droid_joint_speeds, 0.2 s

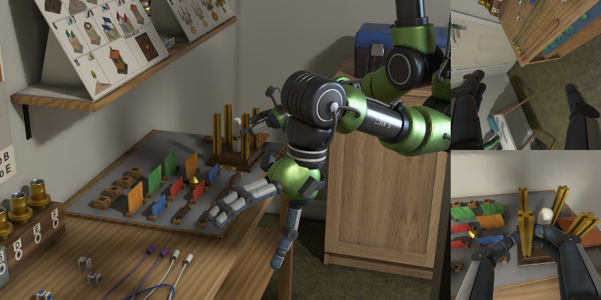R joints 63 -22 94 70 -71 3, 376 -447 135, 75 -46 -47, -48 -87 8, 13, tips 0 -15 145, 12 16 146, -12 15 146. L joints 29 -7 121 1 -109 -5, 461 419 272, 65 29 -71, -65 -29 -71, 126, tips 0 75 145, 12 -74 147, -12 -74 147. Torso joints 749. Base. Camera 558 1346 790, -6 -93 -37, -100 7 0

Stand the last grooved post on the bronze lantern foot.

[0.01, 0.04, -0.14, 0.03, 0.02, -0.10, 1.00, 0.000, 0.000, 0.000, 0.000, 0.000, 0.000, 0.000, 0.000, 0.000, 0.00, 0.00, 0.00, 0.00, 0.00, 0.00, 0.00, 0.000, 0.000, 0.000, 0.000, 0.000, 0.000, 0.000, 0.000, 0.000, 0.000, 0.000, 0.000, 0.00]
